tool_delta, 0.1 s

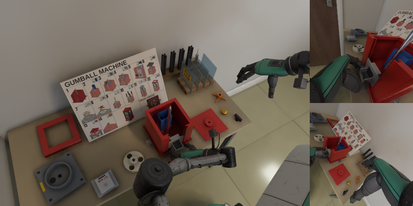R 358 607 475, -1 100 0, -82 -1 58, 96, tips 15 -12 123, 21 106 124, 4 106 125, -13 107 122, -28 104 102. L 109 887 361, -34 69 63, 88 0 47, 41, tips 15 -17 125, 24 -72 126, 6 -72 126, -10 -43 56, -22 -41 51. Base. Camera 925, 1 83 56, 100 -1 0

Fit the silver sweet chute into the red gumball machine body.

R500500500t500500500 L501500485500500500506t500504500i500495500m500496500r500501500l501501500 B500500500
